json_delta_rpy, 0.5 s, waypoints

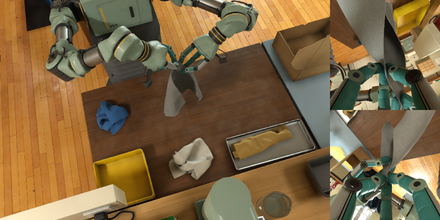R 483 134 1169, -8 60 -79, -90 -39 -20, 0, tips 0 -6 145, 8 7 147, -5 6 145. L 478 169 1112, 17 -79 -60, 98 21 0, 1, tips 0 7 148, 7 -6 149, -7 -6 149. Base. Camera 1003 17 1953, -42 5 -91, 27 96 -7

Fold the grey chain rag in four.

{"right": {"position": {"x": 0.0, "y": -0.7, "z": 2.1}, "rotation": {"roll": 0.1, "pitch": 0.0, "yaw": 0.0}, "thumb": {"thumb_x": 0.0, "thumb_y": 10.4, "thumb_z": -6.1}, "index": {"index_x": -5.3, "index_y": -6.4, "index_z": -4.1}, "middle": {"middle_x": 3.1, "middle_y": -5.1, "middle_z": -2.5}}, "left": {"position": {"x": -1.1, "y": 9.1, "z": -16.2}, "rotation": {"roll": 0.2, "pitch": 0.2, "yaw": 0.1}, "grip": 0.00, "thumb": {"thumb_x": 0.0, "thumb_y": -6.3, "thumb_z": -2.9}, "index": {"index_x": -6.7, "index_y": 5.9, "index_z": -4.2}, "middle": {"middle_x": 7.4, "middle_y": 6.4, "middle_z": -4.3}}, "base": {"forward": -0.1, "left": -0.2, "turn_left": 0.0}}
